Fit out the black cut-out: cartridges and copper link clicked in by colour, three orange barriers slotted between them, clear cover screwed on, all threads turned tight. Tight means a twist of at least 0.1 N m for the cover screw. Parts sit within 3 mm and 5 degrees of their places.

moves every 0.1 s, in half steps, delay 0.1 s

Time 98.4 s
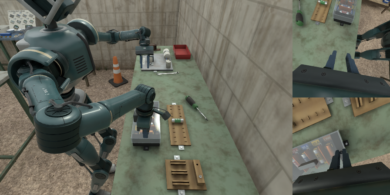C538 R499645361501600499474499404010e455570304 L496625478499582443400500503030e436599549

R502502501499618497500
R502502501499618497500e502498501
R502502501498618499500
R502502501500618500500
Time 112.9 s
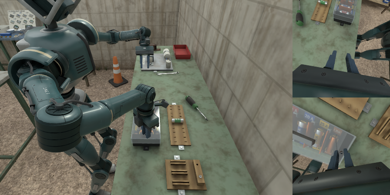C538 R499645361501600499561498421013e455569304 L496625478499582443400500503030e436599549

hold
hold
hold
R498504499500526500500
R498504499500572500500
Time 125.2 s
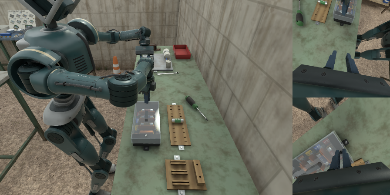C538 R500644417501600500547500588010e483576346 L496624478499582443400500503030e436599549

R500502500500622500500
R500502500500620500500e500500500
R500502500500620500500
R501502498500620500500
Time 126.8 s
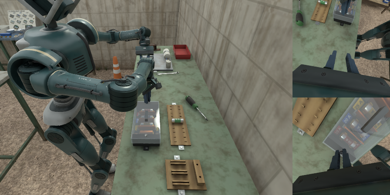C538 R501644417500600500430500429010e482579345 L496625478499582443400500503030e436599549

R500500500500614500500
R500500500500572500500
R500500500500528500500
hold
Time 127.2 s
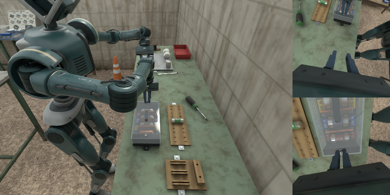C538 R501644417500600500400500494010e482580345 L496625478499582443400500503030e436599549

hold
R500500500500500500510
R500500500500500500508
hold
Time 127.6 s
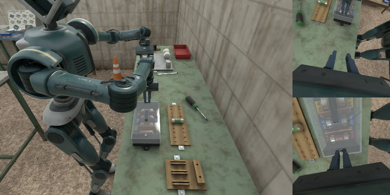C538 R501644417500600500400500496015e482580345 L496625478499582443400500503030e436599549

hold
R500500500500492500500
R500500500500452500500
R500500500500406500500
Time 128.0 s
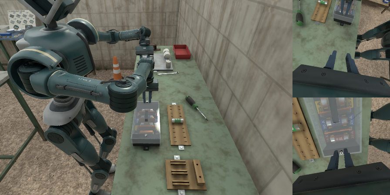C538 R501644417500600500400500494018e482580345 L496625478499582443400500503030e436599549

R500500500500380500500
R500500500500376500500
R500500500500376500500
R500500500500376500500
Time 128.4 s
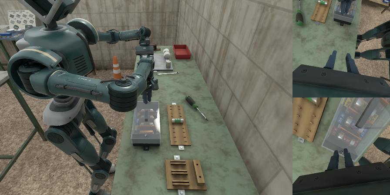C538 R501644417500600500431500428018e482579345 L496625478499582443400500503030e436599549

R500500500500376500500e501490503
R500500500500374500500
R500500500500376500500
R500500500500376500500
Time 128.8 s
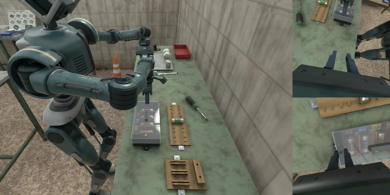C538 R501644417501600499512499401018e483578346 L496624478499582443400500503030e436599549

R500500500500376500500
R500500500500376500500
R500500500500376500500
R500500500500374500500
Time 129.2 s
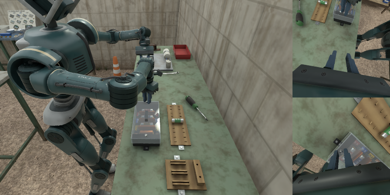C538 R501644417501600499584499446018e483577346 L496625478499582443400500503030e436599549

R500500500500374500500
R500502500499376502500
R500500500499376502500
R500500500500374500500e501490503
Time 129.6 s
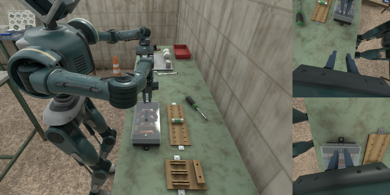C538 R501644417501600499595499532018e483577346 L496625478499582443400500503030e436599549

R500500500500374500500
R500500500500376500500
R500500500500376500500
R500500500500376500500
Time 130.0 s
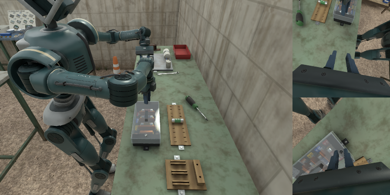C538 R501644417501600500535500594018e483575346 L496625478499582443400500503030e436599549

R500500500499376502500
R500500500499376502500
R500500500500374500500
R500500500500382500500
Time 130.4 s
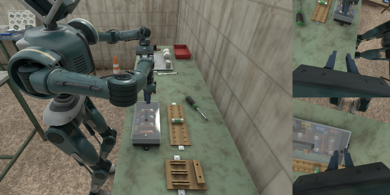C538 R501644417501600500450500586018e483575346 L496625478499582443400500503030e436599549

R500500500500412500500
R500500500500450500483
R500500500500478500500
hold
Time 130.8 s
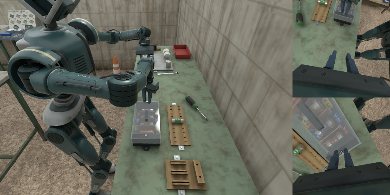C538 R501644417501600500408501540017e483575346 L496625478499582443400500503030e436599549

hold
R500500500500508500500
R500500500500548500500
R500500500500590500500e501494503
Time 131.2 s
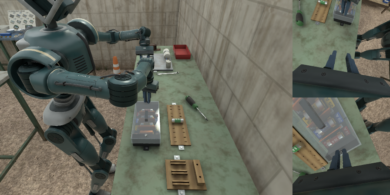C538 R501644417501600500408501539009e483576346 L496625478499582443400500503030e436599549

R500500500500612500500
R500500500500616500500
R500500500500618500500
R500500500500618500500
